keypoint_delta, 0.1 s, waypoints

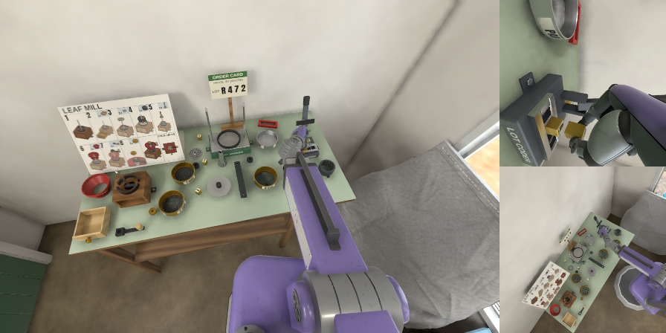R 263 756 638, 77 60 21, -24 -4 97, 0, tips 15 34 122, 16 62 122, 7 33 70, -8 28 65, -17 31 56. Base. Camera 842, 0 83 55, 100 0 0

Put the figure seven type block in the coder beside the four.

R508501503502502483501503492t501515495i502488497m500500500r500500498l501500502 B501500500
